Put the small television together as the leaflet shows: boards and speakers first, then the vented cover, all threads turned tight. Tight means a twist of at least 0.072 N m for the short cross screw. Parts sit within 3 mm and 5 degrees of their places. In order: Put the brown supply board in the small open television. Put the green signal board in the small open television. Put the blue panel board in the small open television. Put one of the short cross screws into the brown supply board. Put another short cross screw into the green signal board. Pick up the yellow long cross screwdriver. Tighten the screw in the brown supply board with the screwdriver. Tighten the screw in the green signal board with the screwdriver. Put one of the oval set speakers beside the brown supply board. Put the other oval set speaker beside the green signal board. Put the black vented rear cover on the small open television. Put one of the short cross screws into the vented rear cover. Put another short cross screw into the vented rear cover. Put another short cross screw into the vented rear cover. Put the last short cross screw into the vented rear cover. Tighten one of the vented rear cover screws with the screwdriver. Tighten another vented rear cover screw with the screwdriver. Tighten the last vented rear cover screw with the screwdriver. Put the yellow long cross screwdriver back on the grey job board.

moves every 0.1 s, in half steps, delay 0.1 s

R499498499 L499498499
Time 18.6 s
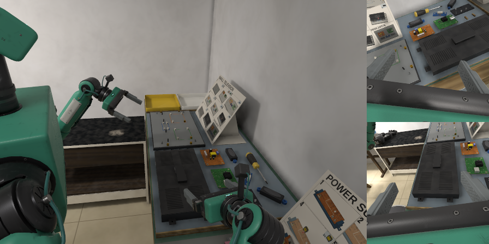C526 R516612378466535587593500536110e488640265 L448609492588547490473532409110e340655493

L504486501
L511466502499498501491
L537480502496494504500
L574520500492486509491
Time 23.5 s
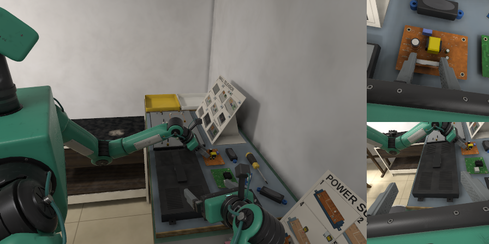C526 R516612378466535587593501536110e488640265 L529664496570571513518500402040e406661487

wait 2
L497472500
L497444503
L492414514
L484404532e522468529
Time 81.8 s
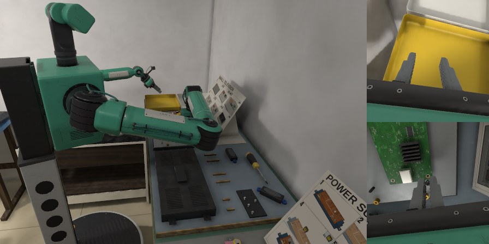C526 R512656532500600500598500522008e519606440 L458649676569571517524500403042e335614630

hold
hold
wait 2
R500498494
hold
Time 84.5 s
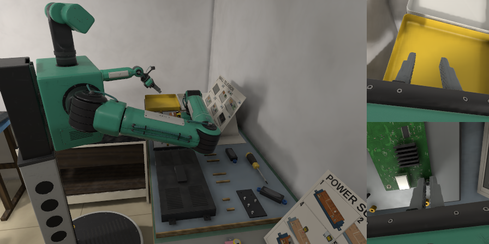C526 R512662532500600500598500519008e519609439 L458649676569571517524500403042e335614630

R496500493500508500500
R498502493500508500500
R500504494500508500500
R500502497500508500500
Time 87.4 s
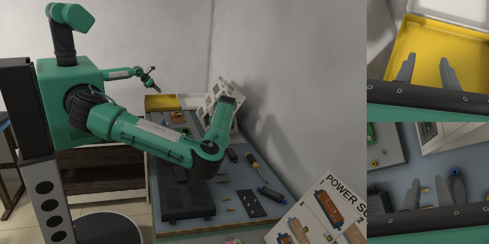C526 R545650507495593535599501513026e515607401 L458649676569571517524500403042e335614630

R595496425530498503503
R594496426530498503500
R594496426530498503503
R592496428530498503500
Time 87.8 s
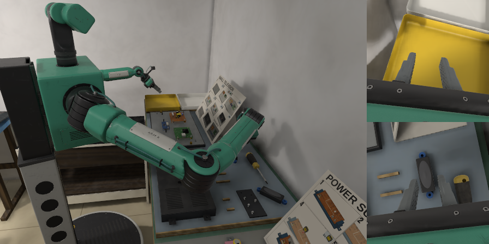C526 R566649492491583554599501514034e511609390 L458649676569571517524500403042e335614630

R580506438526498502500
R555526456517498502500
R532538475510500501500
R511538491
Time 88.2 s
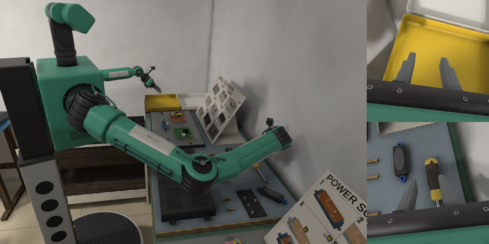C526 R582651479488572568599501516037e510612391 L458649676569571517524500403042e335614630

R500528497
hold
hold
R499498499
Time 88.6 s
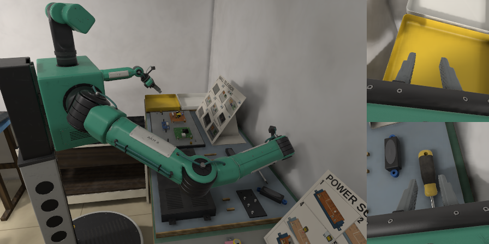C526 R584657478488571570599501516037e510615393 L458649676569571517524500403042e335614630

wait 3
R497498500
hold
R497498500
hold
hold
R499516499500498500500
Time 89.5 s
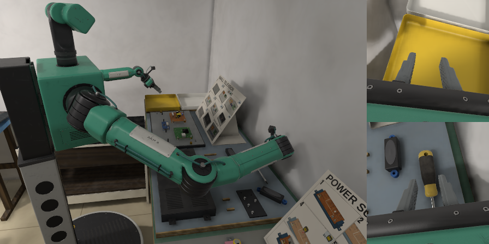C526 R584657478489571570599501516037e510614393 L458649676569571517524500403042e335614630

R499532499501496499500
R499538499
R499532499
R499528499
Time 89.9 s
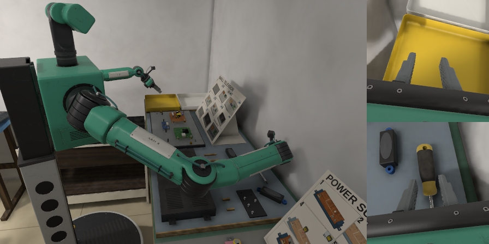C526 R584663478488570570598500518037e509617394 L458649676569571517524500403042e335614630

R499524499
R499514499
hold
hold
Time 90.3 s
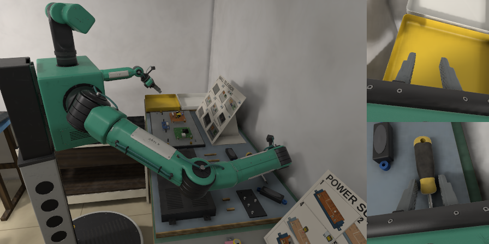C526 R584668478488571570598500518037e509619395 L458649676569571517524500403042e335614630

R499498499500500500463
hold
hold
R499496499
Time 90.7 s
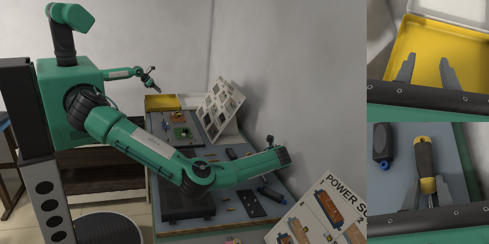C526 R584668478488571570598500518027e509619395 L458649676569571517524500403042e335614630

hold
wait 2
R499474499 L498476496
R497444500 L502450489500504500500
R493410502 L513432457499516499500
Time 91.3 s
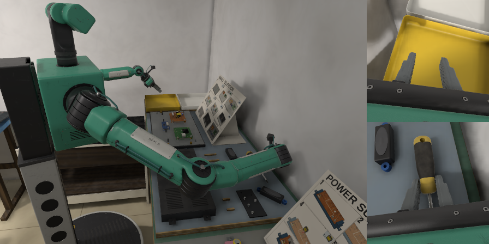C526 R584665478488571570598500517026e509618395 L458647676569571517523500403042e335613630

R485392508503498500500 L524428424500526497500
R461390530509496503500 L532426404500534497500
R438404552513494504500 L535422398500538497503
R419420569517492505500 L536422394497540497500
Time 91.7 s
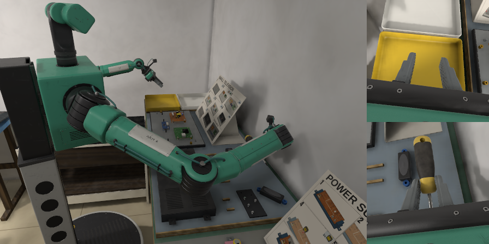C526 R579644482486568572598500519026e510612391 L464632660571570503504500400042e336611631

R410426575520492508500e497498492 L536422391497540497500
R406432577520492508500 L535422390497540497500
R405432578521492506500 L533422391498540496500
R406432579521492506500 L533424391498538496500
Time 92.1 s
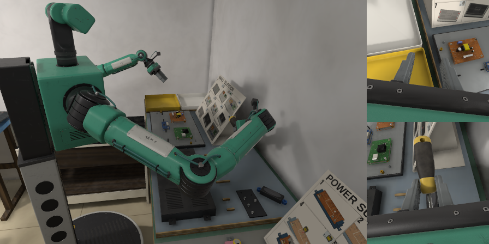C526 R561629498479558579597502524026e509611388 L471616638570569482476499403045e345612633

R408430578521492506500 L533424391497538497500
R408430578520492505500 L532422393499540499500
R406432577520492505500 L530422391499540499503
R408432575520492508500 L529424393498538496500
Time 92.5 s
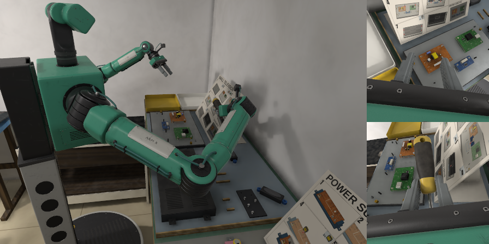C526 R542615515473545585596501530026e509613390 L478601616563568462450499414045e362612634

R408430575520492508500 L529422393498538496500
R406430577520492505500 L529422393497540497500
R408430575520492505500 L529422393497540497500
R408432572520492505500e516504559 L528426394499538499500
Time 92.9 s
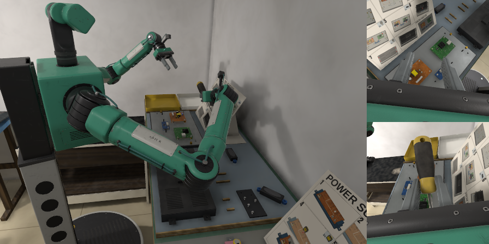C526 R523601531466532589594501535026e512615399 L484585594551566445428499431048e383609633

R409434571519492506500e516502562 L526426399500536497500
R420440562517494505500 L521434410498532496500
R432450552514494505500 L517446426497528497500
R450462538511496502500 L512460446499520499500
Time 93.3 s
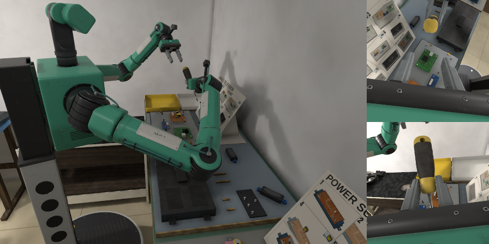C526 R506589546461519590592500540026e515615411 L490571575537565433413500451048e404602627

R465476525507498501500 L507472463499512499500
R482486510504498501500 L502486480500506500500
hold
hold
